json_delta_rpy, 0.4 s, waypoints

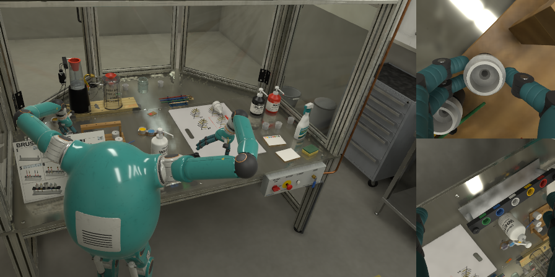R 244 -380 342, 4 41 -91, -20 90 39, 126, tips 0 -75 146, 12 74 147, -12 74 147. L 540 484 62, 22 -9 -97, -32 -95 1, 36, tips 0 27 145, 12 -26 146, -12 -26 146. Base. Camera -1041 -424 1334, 81 5 -58, 13 -99 11

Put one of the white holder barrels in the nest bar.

{"right": {"position": {"x": -0.1, "y": -0.1, "z": 0.1}, "thumb": {"thumb_x": 0.0, "thumb_y": 0.1, "thumb_z": 0.0}, "index": {"index_x": 0.0, "index_y": -0.1, "index_z": 0.0}, "middle": {"middle_x": 0.0, "middle_y": -0.1, "middle_z": 0.0}}, "left": {"position": {"x": -1.0, "y": -4.9, "z": 45.0}, "grip": 0.16, "thumb": {"thumb_x": 0.0, "thumb_y": -15.8, "thumb_z": -4.4}, "index": {"index_x": 0.0, "index_y": 13.3, "index_z": -3.4}, "middle": {"middle_x": 0.0, "middle_y": 14.0, "middle_z": -4.0}}, "base": {"forward": 0.0, "left": -0.1, "turn_left": 0.0}}
